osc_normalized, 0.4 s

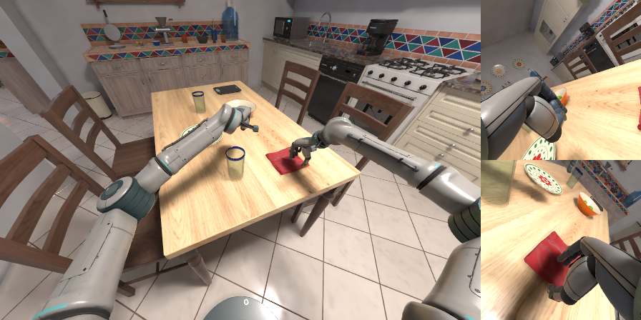R 624 -266 63, -6 -2 -100, 89 45 -6, 50, tips 15 15 122, 21 79 123, 4 80 123, -13 80 120, -28 82 106. L 748 -53 167, 44 -15 -89, -84 29 -46, 0, tips 22 -45 80, 18 -49 119, 6 -37 88, -9 -32 78, -20 -32 71. Camera 133 -3 539, 73 -3 -69, -4 -100 0

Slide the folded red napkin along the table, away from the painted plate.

[-0.016, -0.005, -0.110, -0.001, 0.002, 0.014, -0.08, 0.000, 0.000, 0.000, 0.000, 0.000, 0.000, 0.000, 0.000, 0.000, 0.000, 0.000, 0.000, 0.000, 0.000, 0.000, 0.270, 0.449, -0.059, -0.013, -0.034, 0.099, 1.00, 0.000, 0.000, 0.000, 0.000, 0.012, -0.001, 0.000, 0.000, 0.000, 0.000, 0.000, 0.000, 0.000, 0.000, 0.000]
